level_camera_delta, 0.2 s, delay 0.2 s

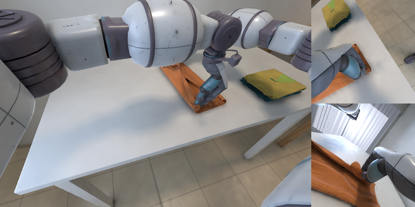R 115 354 672, -40 90 -17, -84 -44 -33, 0, tips 17 52 151, 26 68 154, 7 68 154. L 176 376 375, -45 88 -17, -82 -48 -31, 0, tips 20 -50 152, 25 -68 154, 6 -64 153. Base. Head -30 46. Camera 1222, 0 72 70, 100 0 0

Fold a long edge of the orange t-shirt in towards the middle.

R513516506499500502500t509528487i503478490m500490495 L505506501498500505500t505470486i503522490m500507496
